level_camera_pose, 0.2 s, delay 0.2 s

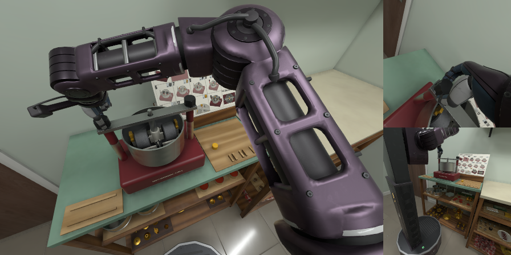R -255 287 302, 0 100 1, -59 -1 81, 33, tips 13 16 105, 21 61 105, 6 62 105, -9 35 47, -18 35 43. Base. Head -8 46. Camera 1395, 0 72 69, 100 0 0
R436572325500600501441499581033t500500500i500500500m500500500r500500500l500500500 B500500500 E500500

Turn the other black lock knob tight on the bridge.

R436572326500600501437499577057t499488499i499511500m500511500r500499505l500499504
